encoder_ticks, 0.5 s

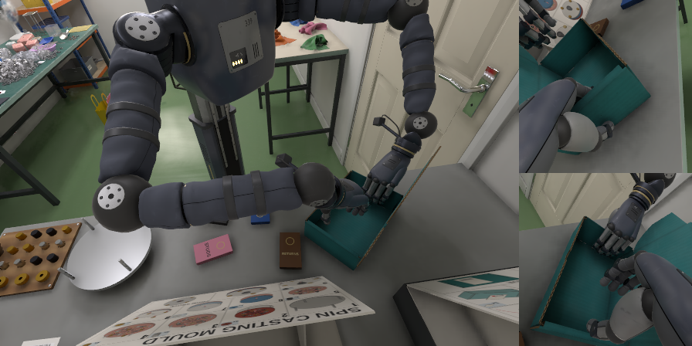R joints 57 42 -71 99 85 -56 -35, 495 -84 121, 2 2 -100, 14 99 3, 49, tips 15 14 125, 21 77 125, 4 78 125, -12 78 122, -27 80 109. L joints 86 31 -131 79 -23 33 82, 505 113 27, 0 -6 -100, 10 99 -6, 8, tips 16 -49 121, 21 -73 125, 4 -72 125, -12 -70 121, -27 -74 109. Torso joints 759. Base. Camera 643 -435 634, -54 45 -71, 70 71 -9
2692,2526,1245,3179,3018,1410,1650,49,15,14,125,21,77,125,4,78,125,-12,78,122,-27,80,109,3024,2399,559,2946,1785,2425,2985,8,16,-49,121,21,-73,125,4,-72,125,-12,-70,121,-27,-74,109,759,0,0,2048

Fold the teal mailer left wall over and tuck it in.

2576,2561,1274,3363,2704,1566,2028,18,15,29,125,21,61,125,4,61,126,-12,62,122,-28,65,110,3020,2398,561,2942,1786,2425,2982,0,19,-65,113,20,-57,121,4,-64,123,-12,-68,120,-27,-75,109,759,0,0,2048
